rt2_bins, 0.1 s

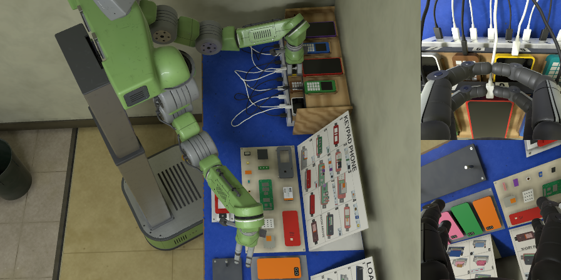R 98 -601 1006, 0 0 -100, 70 71 0, 126, tips 18 -74 147, 18 74 147, -18 74 147, -18 -74 147. L 597 -82 962, 4 -2 -100, 46 89 0, 0, tips 18 7 130, 18 -6 130, -18 -12 130, -18 11 130. Base. Camera -124 -968 2527, 17 44 -88, 88 -46 -6

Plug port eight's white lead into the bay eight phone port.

0 128 128 128 128 128 128 0 128 128 128 128 128 128 128 128 128 128 128 128 127 128 128 128 128 128 255 128 136 131 128 118 133 128 120 133 128 136 133 128 128 128
